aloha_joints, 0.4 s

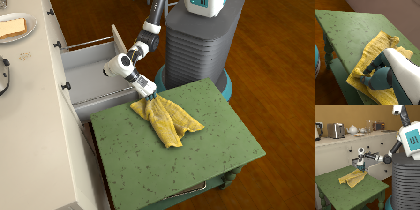R joints 46 3 81 -134 108 111, 514 -41 563, -20 7 -98, 8 100 5, 0, tips 17 37 125, 16 55 126, 7 44 69, -10 41 61, -21 40 55. Torso joints 85. Camera 1096 311 1383, -53 -29 -80, -48 88 0
[0.796, 0.052, 1.411, -2.341, 1.886, 1.937, 0.00, 0.017, 0.037, 0.125, 0.016, 0.055, 0.126, 0.007, 0.044, 0.069, -0.010, 0.041, 0.061, -0.021, 0.040, 0.055, 0.085]

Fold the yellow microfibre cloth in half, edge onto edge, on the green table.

[0.796, 0.052, 1.409, -2.341, 1.884, 1.936, 0.27, 0.015, 0.018, 0.124, 0.015, 0.075, 0.125, 0.007, 0.044, 0.074, -0.010, 0.041, 0.064, -0.021, 0.039, 0.059, 0.085]
